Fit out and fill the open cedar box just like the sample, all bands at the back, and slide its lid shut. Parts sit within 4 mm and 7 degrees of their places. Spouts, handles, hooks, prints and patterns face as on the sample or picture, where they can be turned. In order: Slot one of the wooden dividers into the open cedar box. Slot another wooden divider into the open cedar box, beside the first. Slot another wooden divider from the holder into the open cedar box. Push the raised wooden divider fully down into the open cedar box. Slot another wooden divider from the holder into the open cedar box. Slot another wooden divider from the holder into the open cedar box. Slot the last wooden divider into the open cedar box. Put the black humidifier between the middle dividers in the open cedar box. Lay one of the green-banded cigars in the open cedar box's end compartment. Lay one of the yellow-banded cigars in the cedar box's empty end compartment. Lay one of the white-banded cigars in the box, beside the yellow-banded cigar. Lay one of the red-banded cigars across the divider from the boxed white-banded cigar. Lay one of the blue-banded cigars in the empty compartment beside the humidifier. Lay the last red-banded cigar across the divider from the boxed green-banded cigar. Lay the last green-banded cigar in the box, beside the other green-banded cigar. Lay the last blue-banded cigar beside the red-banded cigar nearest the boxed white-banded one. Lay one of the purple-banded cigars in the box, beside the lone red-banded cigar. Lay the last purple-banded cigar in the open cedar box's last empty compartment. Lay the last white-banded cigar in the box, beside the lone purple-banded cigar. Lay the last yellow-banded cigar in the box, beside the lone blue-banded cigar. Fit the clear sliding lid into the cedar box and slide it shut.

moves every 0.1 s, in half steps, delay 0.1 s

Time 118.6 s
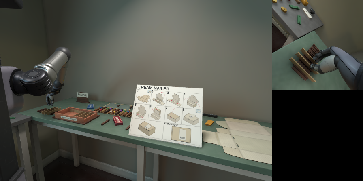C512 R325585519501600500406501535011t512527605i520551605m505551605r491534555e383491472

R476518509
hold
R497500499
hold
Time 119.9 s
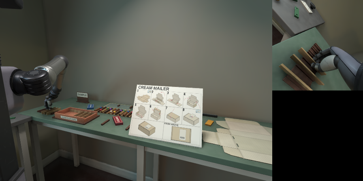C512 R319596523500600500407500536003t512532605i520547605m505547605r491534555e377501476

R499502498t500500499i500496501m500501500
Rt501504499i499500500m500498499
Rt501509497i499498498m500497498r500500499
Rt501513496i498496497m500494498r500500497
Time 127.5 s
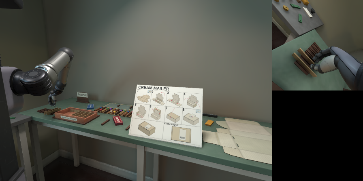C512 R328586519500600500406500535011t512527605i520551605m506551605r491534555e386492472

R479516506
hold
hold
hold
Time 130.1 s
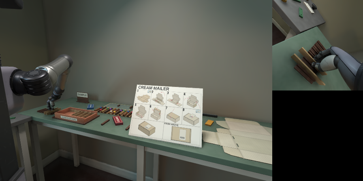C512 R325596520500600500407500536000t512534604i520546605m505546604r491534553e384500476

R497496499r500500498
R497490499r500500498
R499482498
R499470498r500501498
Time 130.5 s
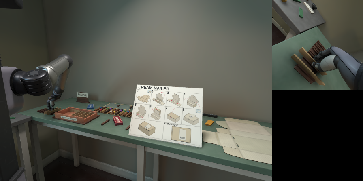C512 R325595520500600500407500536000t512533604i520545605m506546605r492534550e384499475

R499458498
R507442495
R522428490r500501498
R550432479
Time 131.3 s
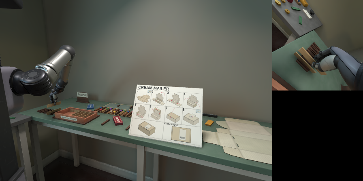C512 R340581515500600500407500536000t512533604i520545605m506546605r491536547e399485467

R619498453499498498500e590484455
R615502454e585490453
R610508457e583498454
R595514462e571504461
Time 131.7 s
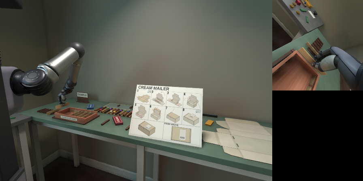C512 R358581508500600500407500535000t512533604i520545605m506546605r491536547e411484461

R572518469e553508471
R546516481e530510484
hold
hold
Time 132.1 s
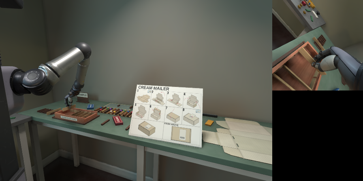C512 R372584503500600500406500535000t512533604i520545605m506546605r491536547e422485455

R501500497
hold
hold
R501504504502504512500
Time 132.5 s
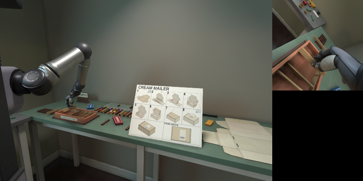C512 R373584502500600500406500535000t512533604i520545605m506546605r491536547e422485455

R505508507501506521500
R505514507501504521500
R503514503499502513500
R499510503
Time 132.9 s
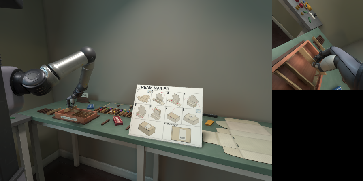C512 R374586503491600501408491537000t512533604i520545605m506546605r491536547e428490454

R499508503
R498510501504500499500
R499512498506500498500
R498514494507500497500
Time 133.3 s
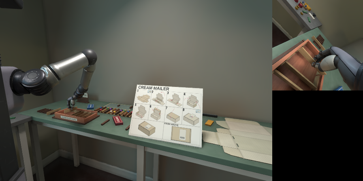C512 R374588504490599502408490537000t512533604i520545605m506546605r491536547e430494455

R498512494509500496500
R497514497t502509497m499495497r500501500
R497514499506500498500
hold
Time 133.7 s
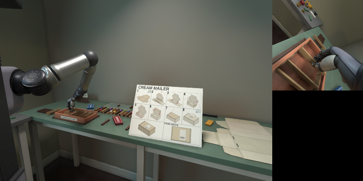C512 R373590503491599506408490537000t513533604i520545605m505545605r491536547e431496454

R499506498
hold
hold
hold
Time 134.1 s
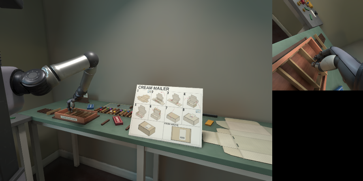C512 R373591503491599506408490537000t513533604i520545605m505545604r491536547e431497455

hold
Rt500509497m500496499
R497498499
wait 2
R496496500494498500500
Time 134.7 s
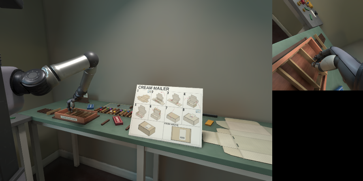C512 R373591503491599506408490537000t513533604i520545605m505545605r491536547e431497455

R496494501489496500500
R496494501487496500500
R496498500490498502500
R497500499493500503500
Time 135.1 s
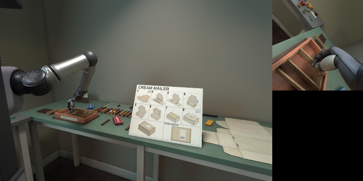C512 R373591503491600501407491536000t512533604i520545605m505545605r491536547e429495456

R500502500493500503500
R500502500
R498502501496500501500
hold
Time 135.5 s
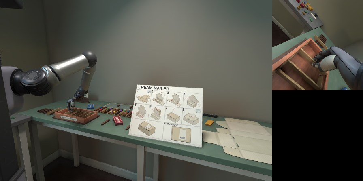C512 R373591503490599497407492536000t512533604i520545605m505545605r491536547e428496457

hold
hold
R499504498
R499512498
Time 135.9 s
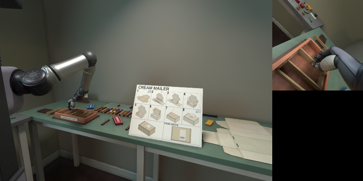C512 R373591504489599496407491536000t512533604i520545605m505545605r491536547e428496457

R499516498
R499518498498500501500t500507498i499496498m500496498
R499514498t500502499i500499499m500499499
Rt500499500i500501500m500501500
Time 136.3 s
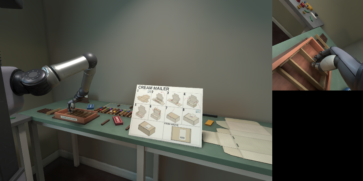C512 R373594504489599496407491536000t512533604i520545605m505545605r491536547e428498458

R497504499t500498500i500502500m500502500
Rt500497500i500503500m500503500
hold
Rt500499500i500503500m500502500r500499501
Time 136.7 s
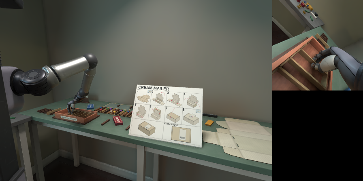C512 R373595503489599495407491536005t512530604i520548605m505548605r491536547e428499459

Rr500499504
Ri500501500m500501500r500498506
R499496498t500499500r500498506
R499492498r500499504
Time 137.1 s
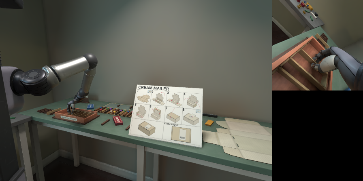C512 R373595504489599495407491536007t512530604i520550605m505550605r492534553e428499459

R499480498
R497464499r500500501
R486446503501500497500t500499500i500501500m500502500r500500501
R463430510502500495500
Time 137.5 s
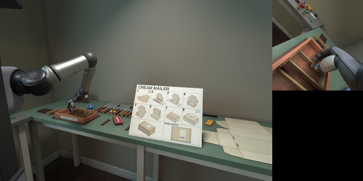C512 R373590504489599496407491536009t512529604i520550605m505550605r492534555e428495457

R433436521502500493500m500501500
R401458531504500492500
R379480537505500490500
R368494541505500490500
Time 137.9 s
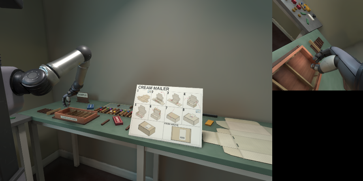C512 R359582508494600497407495536010t512528604i520551605m505551605r492534555e416488461

R367506539505500490500
R370520536504502492500
R391530528504500494500
R419536522
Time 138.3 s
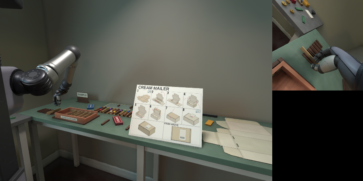C512 R340584514499600499407500536010t512528604i520551605m505551605r492534555e400488468

R449530513
R474518505
hold
hold
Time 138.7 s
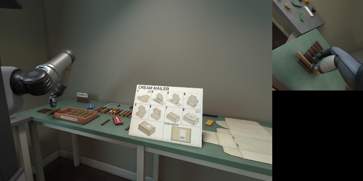C512 R332589517500600500407500536010t512528604i520551605m505551605r492534555e390493472

hold
R498512501
R499526503
R499536503
R500536500t501504500i500496500m500496500
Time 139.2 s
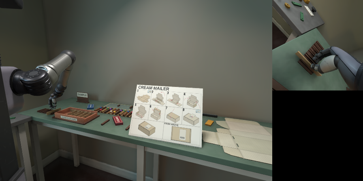C512 R332591517500600500407500536010t512528604i520551605m505551605r492534555e391496474

R500526500t501505500m500495500
R499516498i500495500m500495500
Rt500505500i500495500m500495500
Rt500502500i500495500m500495500
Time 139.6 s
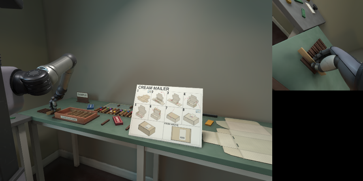C512 R332596518500600500407500536002t513532605i520547605m505547605r492534555e391499475

Rt500502499i499499499m500499499
Rt501507497i499498498m500498498r500500499
Rt501512495i498497498m499497497r500500497
Rt501510496
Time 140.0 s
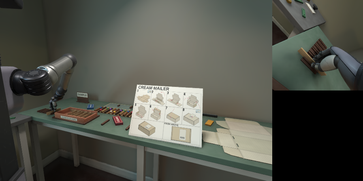C512 R332596518500600500407500536001t513532604i520545605m505545605r492534555e391499475

Rt501509497
R499496498m500495498r500500498
R499490498r500500498
R499482498
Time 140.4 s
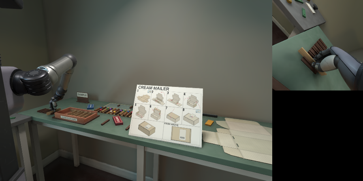C512 R332596517500600500407500536000t512533604i519546605m505546605r492534552e391498475

R499468498r500500498e489470489
R499454496e487460483
R511438494e499448475
R533428485r500501498e523440466
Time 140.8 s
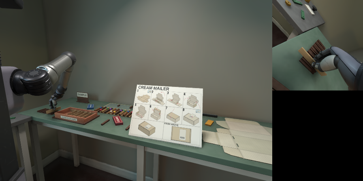C512 R332590517500600500407500536000t512533604i519546605m505545605r492534550e390493472

R566434475e551442459
R597456463e580456457
R615484454499498498500e597474457
R621502452r500501499e602490458
